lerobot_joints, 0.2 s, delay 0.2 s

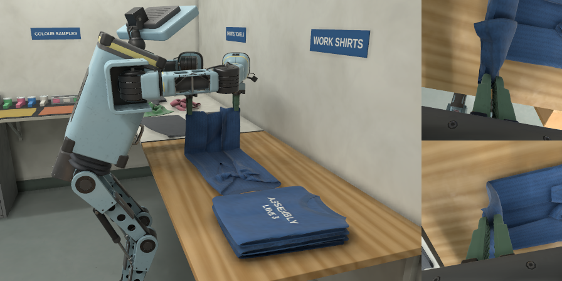R joints 116 9 -85 76 -90 96 -112, 536 -2 213, 0 0 -100, -1 -100 0, 8. L joints 113 13 -81 122 -86 97 -72, 316 -2 212, -2 -1 -100, -1 -100 1, 5. Torso joints 426. Base. Camera -73 -1558 588, 28 91 -30, 95 -30 -1
{"right_j1.pos": 115.8, "right_j2.pos": 8.8, "right_j3.pos": -84.6, "right_j4.pos": 76.1, "right_j5.pos": -90.0, "right_j6.pos": 95.6, "right_j7.pos": -112.3, "right_grip.pos": 7, "left_j1.pos": 112.6, "left_j2.pos": 13.2, "left_j3.pos": -80.8, "left_j4.pos": 121.8, "left_j5.pos": -86.2, "left_j6.pos": 97.3, "left_j7.pos": -72.1, "left_grip.pos": 4, "t1.pos": 426.1, "forward.pos": 0.0, "left.pos": 0.0, "turn_left.pos": 0.0}

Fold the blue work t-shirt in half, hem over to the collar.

{"right_j1.pos": 116.0, "right_j2.pos": 3.9, "right_j3.pos": -84.7, "right_j4.pos": 71.5, "right_j5.pos": -90.2, "right_j6.pos": 95.4, "right_j7.pos": -112.0, "right_grip.pos": 6, "left_j1.pos": 112.1, "left_j2.pos": 18.3, "left_j3.pos": -80.0, "left_j4.pos": 125.7, "left_j5.pos": -85.6, "left_j6.pos": 97.7, "left_j7.pos": -73.2, "left_grip.pos": 6, "t1.pos": 426.1, "forward.pos": 0.1, "left.pos": -27.6, "turn_left.pos": 0.1}
